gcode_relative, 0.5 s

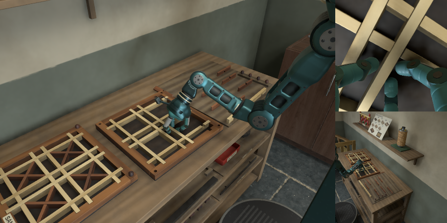R 485 195 28, 23 3 -97, -1 -100 -3, 23, tips 0 -27 153, 14 8 153, -14 8 153. Base. Camera -98 803 745, 57 -56 -60, -70 -71 0

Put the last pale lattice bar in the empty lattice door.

G91 G1 X-1.0 Y-2.9 Z29.4 A0.0 B-0.1 C-0.5 S23.2
